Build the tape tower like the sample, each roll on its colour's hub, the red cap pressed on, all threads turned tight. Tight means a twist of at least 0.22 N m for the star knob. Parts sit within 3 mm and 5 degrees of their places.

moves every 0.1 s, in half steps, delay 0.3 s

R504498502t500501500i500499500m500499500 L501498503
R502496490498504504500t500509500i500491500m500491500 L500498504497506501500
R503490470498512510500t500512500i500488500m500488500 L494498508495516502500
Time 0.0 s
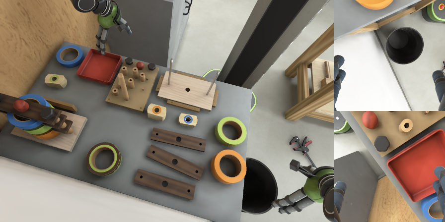C565 R457644392500600500432500427126t500425646i512574647m488574647e517561419 L602644255500600500569500573126t500575645i512426647m488426647e626561317

R503484446494520517500t500511500i500489500m500489500 L491498514492528503500
R505478429494528522500t500510499i500490499m500490499 L488496516489536504500
R511474417492532523500t500511500i500489500m500489500 L490496517488542506500
R518472411492536523500t500502500i500501500m500501500 L490496517488544507500
R526470408490538522500t500511501i500492501m500492501 L490498517487546509500
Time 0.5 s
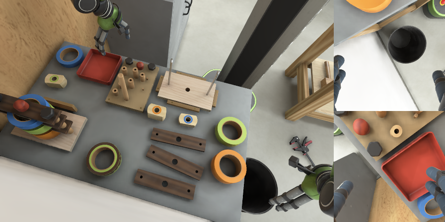C565 R457642385492600498425493434104t500438646i512560647m488560647e520562418 L601644257498600496577504563126t500575645i512426647m488426647e627565322

R535468408489540519500t500503500i500496500m500496500 L488498516489544508500
R543464410486542516500i500497499m500497499 L489498515489538508500
R551464411486544511500 L490496513492532507500
R559462413488544507500t500514499i500491500m500491500 L492498512493522506500
R569462415487544505500t500500499i500499500m500499500 L497498507496512503500
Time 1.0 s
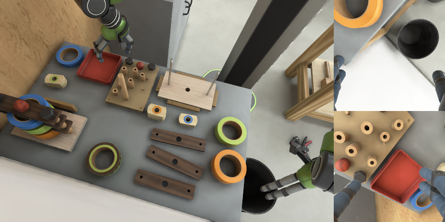C565 R462636365477597496412477458086t500448646i512552647m488552647e527565413 L598644259490599490593513536126t500575645i512426647m488426647e630573333

R580462420488544501500t500510499i500491500m500491500
R590462423488544497500t500494500i500503500m500503500
R598462429488544492500
R607464433490542489500i500504500m500504500
R612466440492540485500t500497500
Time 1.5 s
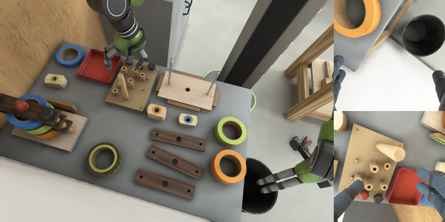C565 R476629347472596496405472489075t500454645i512547647m488547647e535568410 L597644261487598488595516526126t500575645i512426647m488426647e631575337

R618466447492538483500
R621470455494536480500
R624474461496534476500
R621482469499532475500
R616490475500528476500 L499498502
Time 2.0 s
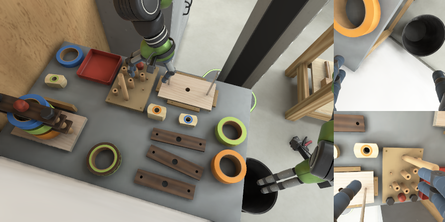C565 R499622334480598498404481519084t500449646i512550647m488550647e544571409 L597644261487598488595516526126t500575645i512426647m488426647e631575337

R598504484501522478500
R577520492501516483500
R547524498501510489500
R524518500
hold
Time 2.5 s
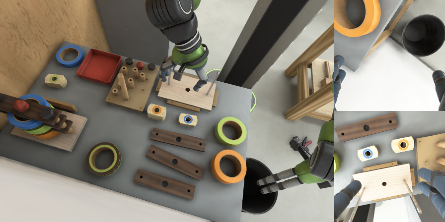C565 R522621329496600500407496537085t500449646i512550647m488550647e551574410 L597644261487598488595516526126t500575645i512426647m488426647e631575337

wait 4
R500498504
R499496506 L502496505
hold
hold
hold
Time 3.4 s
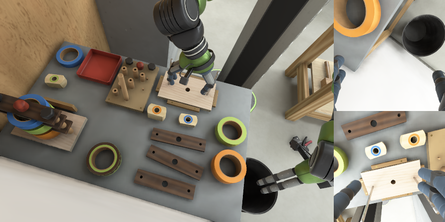C565 R525623328498600501408498539085t500449646i512550647m488550647e552574411 L597644261487598488595516526126t500575645i512426647m488426647e631575337

hold
B502496502
B507486508
B514471516
B520458524
B525450528
